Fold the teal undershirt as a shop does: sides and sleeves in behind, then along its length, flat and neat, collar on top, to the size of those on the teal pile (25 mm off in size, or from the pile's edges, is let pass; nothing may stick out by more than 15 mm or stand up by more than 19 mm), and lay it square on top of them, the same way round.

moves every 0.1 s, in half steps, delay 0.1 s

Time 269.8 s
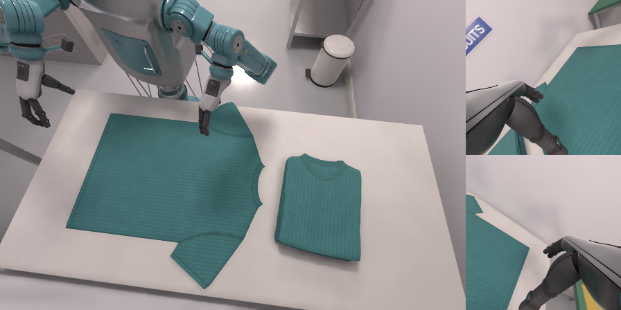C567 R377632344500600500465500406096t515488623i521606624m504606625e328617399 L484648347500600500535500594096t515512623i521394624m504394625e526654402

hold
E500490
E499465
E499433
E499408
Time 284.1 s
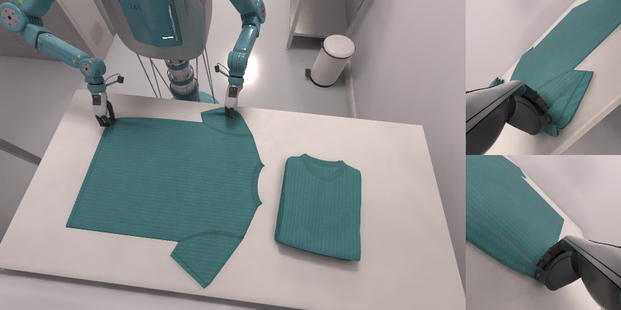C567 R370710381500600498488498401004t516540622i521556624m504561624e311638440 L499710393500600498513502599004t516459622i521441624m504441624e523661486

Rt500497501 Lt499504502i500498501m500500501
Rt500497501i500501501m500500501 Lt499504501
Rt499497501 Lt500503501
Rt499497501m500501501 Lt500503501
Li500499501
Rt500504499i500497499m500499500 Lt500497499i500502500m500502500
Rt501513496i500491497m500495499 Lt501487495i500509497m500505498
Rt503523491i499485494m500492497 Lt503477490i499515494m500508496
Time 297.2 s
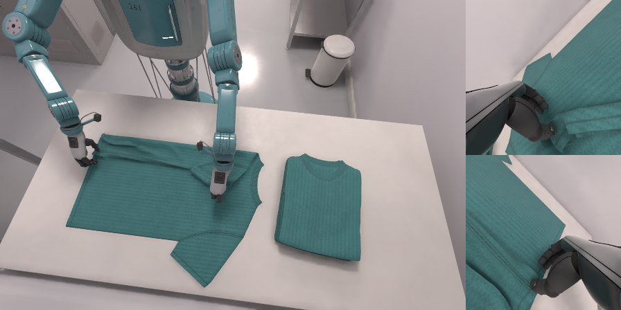C567 R363705338502599514488515402032t515523624i521570625m504571625e331631415 L488704304501600507512493599033t515477624i521429625m504429625e494635393

R505474506 L501474506504504500500
R509478511 L501478510504506500500
R512482517 L500484518504510500500
R517486524 L499486526504514500500
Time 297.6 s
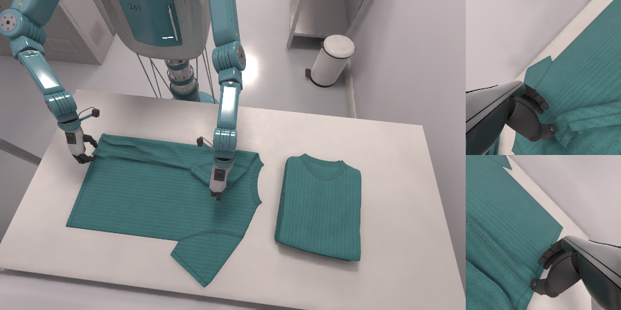C567 R365700340502599514488514402032t515523624i521570625m504571625e328629416 L489699306502600509515490598033t515477624i521429625m504429625e498638395

R521490532 L499488528504514500500
R524494538 L497492530504512500500
R524496538500500500500 L497496532504512500500
R521498534 L497498528504510500500
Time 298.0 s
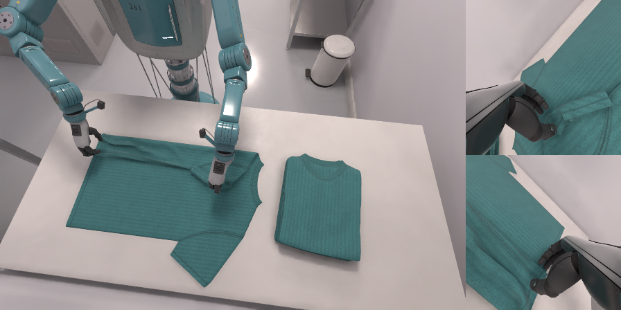C567 R370698348502599514488514402032t515523624i521570625m504571625e325629419 L488697313503599512526488596033t515477624i521429625m504429625e504644401

R517500528 L498500522504508500500
R510502515 L499500514
hold
R502500500
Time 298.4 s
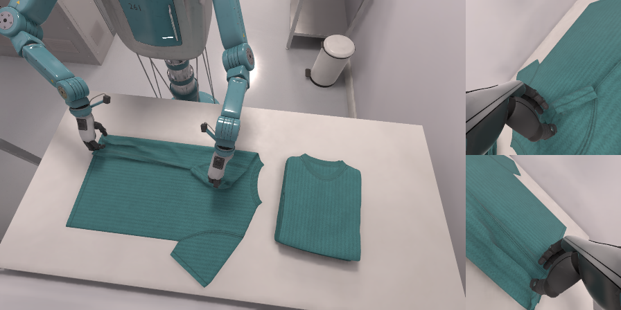C567 R372698351502599514488514402032t515523624i521570625m504571625e324630420 L488697317504599513529486595033t515477624i521429625m504429625e506646403

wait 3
L500500498
L498500496
L498500498
hold
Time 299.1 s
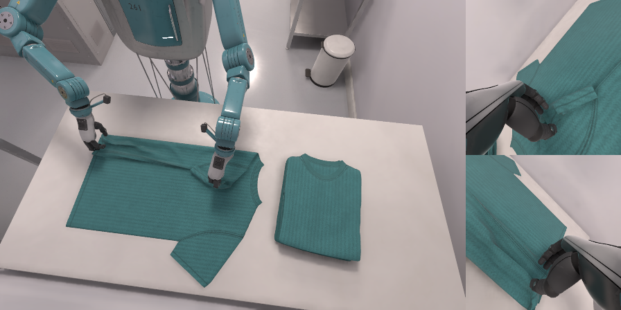C567 R373698351502599514488514402032t515523624i521570625m504571625e324630420 L488697316504599513529486595033t515477624i521429625m504429625e505645402

hold
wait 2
R500500502 L502500504 B501500499
R500500504e496494498 L503500506 B502501498
R501500506500498500500 L503500508500498500500 B503502498
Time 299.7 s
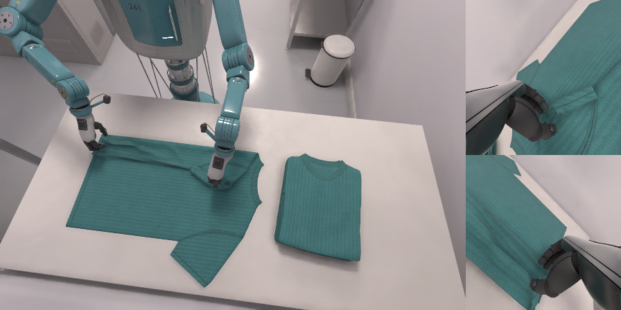C567 R372698351502599514488514402032t515523624i521570625m504571625e324630419 L488697316504599513529486595033t515477624i521429625m504429625e506646402

R501500506 L503502512 B504503497
R503500508 L504500516500498500500 B505503496
R501500510500498500500 L504500518 B506503496
R501500512 L504500520500498500500 B507504495
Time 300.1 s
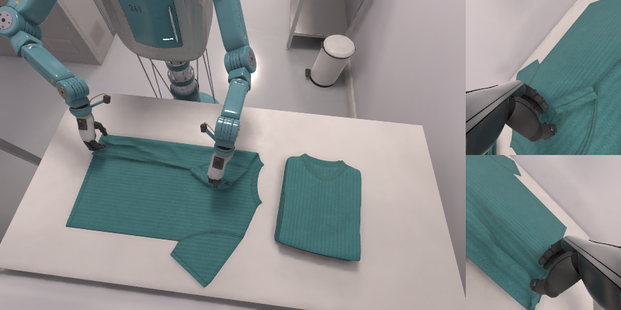C567 R373698351502599514488514402032t515523624i521570625m504571625e323629419 L488697316504599513529486595033t515477624i521429625m504429625e508649402

R501502512500498500500 L504502522 B508505494
R504500514500498500500 L507502523500496500500 B509505493
R504500516500496500500 L509500527 B510506493
R504500518 L508500529502496500500 B510506493
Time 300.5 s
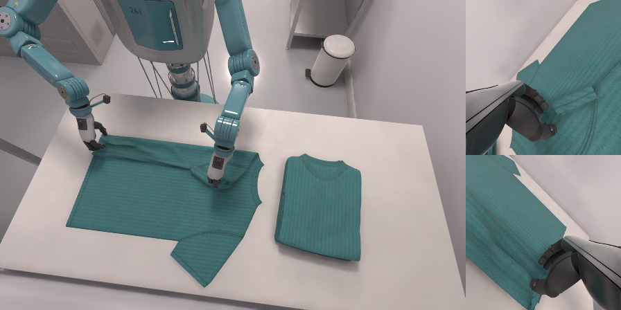C567 R372698351502599514488514402032t515523624i521570625m504571625e322630418 L488697316504599513529486595033t515477624i521429625m504429625e512652401

R504500518500496500500 L508502531 B511506492
R504500518 L509500533500496502500 B511507491
R503502518500496500500 L507500533 B512508491
R505500521502496500500 L509502535500496500500 B513508491
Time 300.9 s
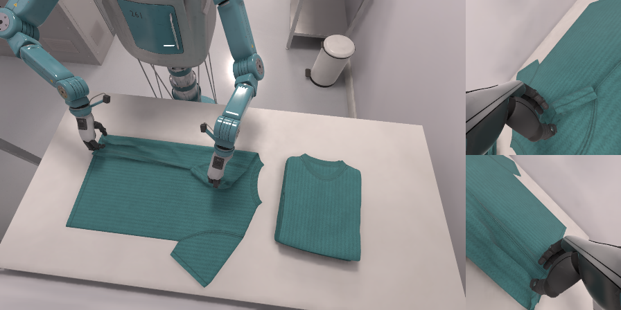C567 R372698351502599514488514402032t515523624i521570625m504571625e321630418 L488697316504599513529487595033t515477624i521429625m504429625e517655399

R505500521502496500500 L510502537 B513507490
R504500522500496500500 L509500539502496500500 B513508490
R504500524500496500500 L509500541500494500500 B514508490
R506500523500496500500 L512502541 B515508490
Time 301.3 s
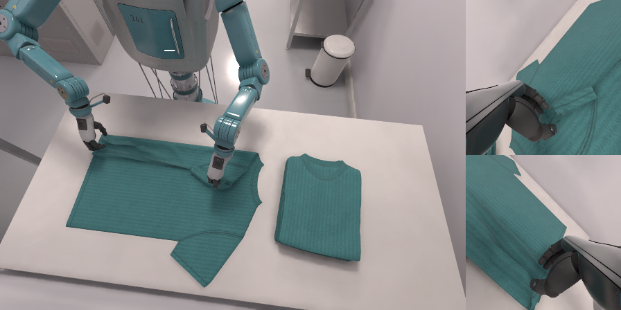C567 R372698352502599514488514402032t515523624i521570625m504571625e320630417 L488697316504599513529486595033t515477624i521429625m504429625e522658397

R506502521500496500500 L510502539502496500500 B514508489
R504502522500496500500 L508500539502496500500 B514509489
R505500525500494500500 L509500543500496500500 B514509489
R505498523e492492508 L511500543500496502500 B515509490
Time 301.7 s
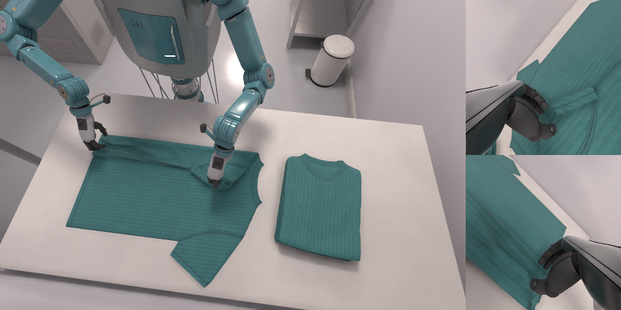C567 R372698351502599514488514402032t515523624i521570625m504571625e320630416 L488697316504599513529486595033t515477624i521429625m504429625e525660395

R505500521502496500500 L511500541500496502500 B515508490
R505500521500496500500 L509500539502496500500 B514508490
R506502523500496500500 L509502539502494500500 B513508490
R504500524500496500500 L510500539 B513508490
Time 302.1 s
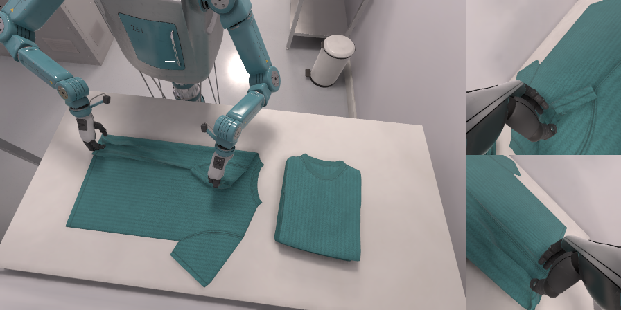C567 R373698351502599514488514402032t515523624i521570625m504571625e319630415 L488697316504599513529486595033t515477624i521429625m504429625e531661392

R504500522502496499500 L510500537500496500500e522498529 B513508490
R503500520500496500500 L507500535500496500500 B513508490
R505500519500496500500 L507502533500496500500 B512507491
R505500517500496500500 L509500533 B511506492
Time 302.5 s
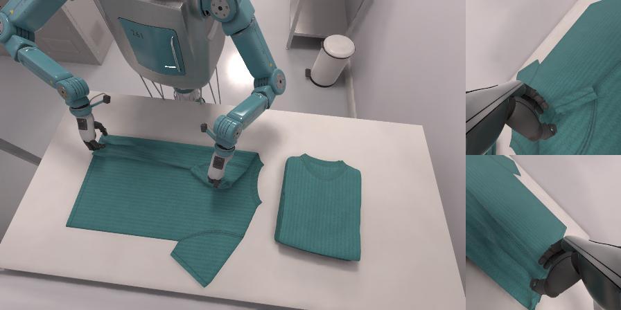C567 R372698351502599514488514402032t515523624i521570625m504571625e319630414 L488697316504599513529487595033t515477624i521429625m504429625e536661389

R503500518500496500500 L507500531500498500500 B511506492
R503500516 L506500527502496499500 B510506493
R504500513500498500500 L508500525 B509506493
R504500513500498500500 L507500523500498500500 B508505494
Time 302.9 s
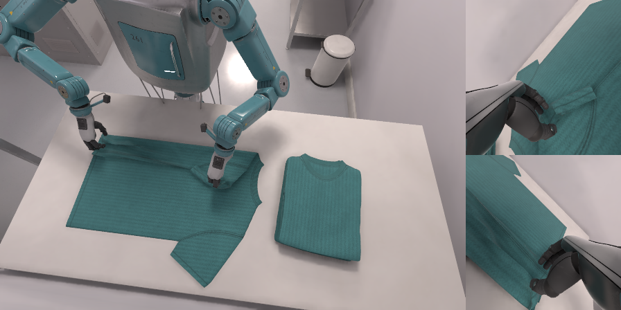C567 R373698351502599514488514402032t515523624i521570625m504571625e318630414 L488697316504599513529486595033t515477624i521429625m504429625e538660387

R502500514502498499500 L505500522500498500500 B508504494
R501500510502498499500 L502500520500498500500 B507504495
R501500508500498500500 L503500516500498500500 B506504496
R503500508 L504500513 B504503497
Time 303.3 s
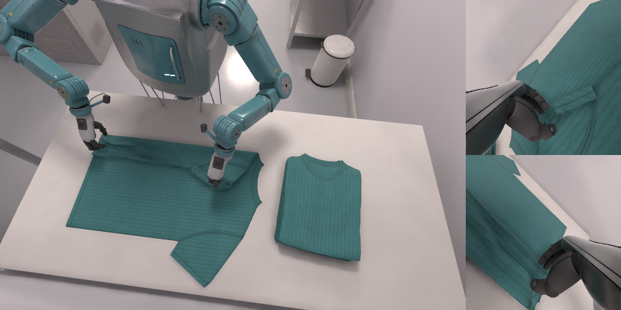C567 R372698351502599514488514402032t515523624i521570625m504571625e318630414 L488697316504599513529486595033t515477624i521429625m504429625e540660386

R503500508500498500500 L504500511 B503502497
L501500508 B503501498
R501500502
hold
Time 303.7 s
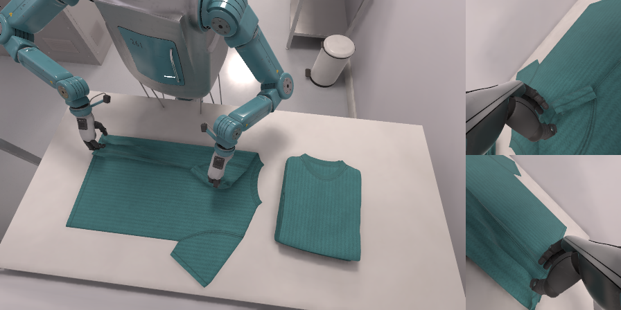C567 R372698351502599514488514402032t515523624i521570625m504571625e318630414 L488697316504599513529486595033t515477624i521429625m504429625e541660386

L501500502
hold
hold
hold
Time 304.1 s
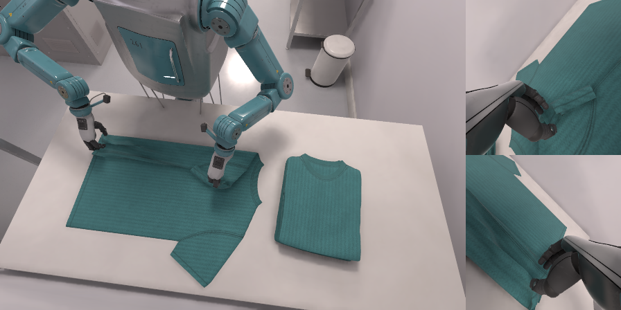C567 R373698352502599514488514402032t515523624i521570625m504571625e318630414 L488697316504599513529486595033t515477624i521429625m504429625e541660386

R501504502 L501506502500502500500
R499510503 L499512504
R499516504 L500518506500504500500
R499520504 L500522506500506500500
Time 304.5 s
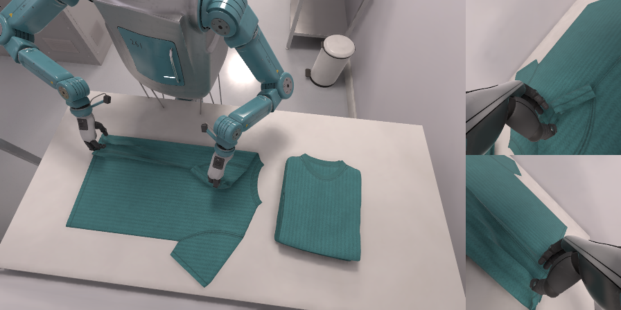C567 R372700352502599514488514402032t515523624i521570625m504571625e318631414 L488699317504599513531486594033t515477624i521429625m504429625e541660387

R500524506 L501524508500506500500
R500524506 L501526508500506500500
R499522504 L501526508500506500500
R499522504 L501524508500506500500
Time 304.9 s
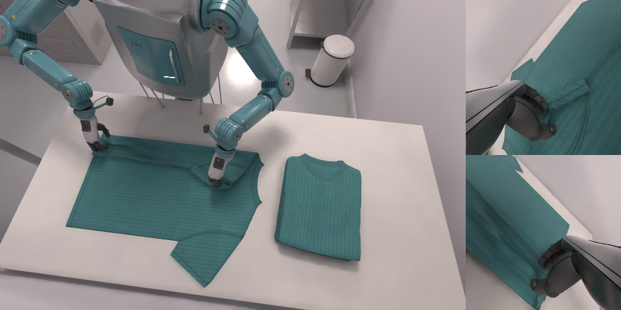C567 R372704353502599514488514402032t515523624i521570625m504571625e319633415 L488704319505599513535486593033t515477624i521429625m504429625e542660389

R501518504 L498520507500506500500
R499514503 L499516504
L501508502
R500502500
